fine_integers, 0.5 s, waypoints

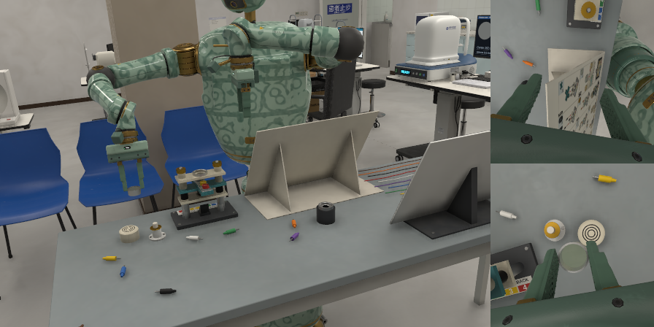R 550 -276 151, 32 15 -94, 44 -90 0, 34. L 389 24 323, 0 -1 -100, -93 -36 0, 71. Base. Camera 1590 268 603, -92 -19 -34, -18 98 -7
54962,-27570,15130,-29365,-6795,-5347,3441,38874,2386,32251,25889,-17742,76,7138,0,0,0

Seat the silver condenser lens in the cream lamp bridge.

48671,-17859,21960,-29132,-7489,-5098,0,40922,11584,32698,31146,-3598,-40,7138,-1,27,-1
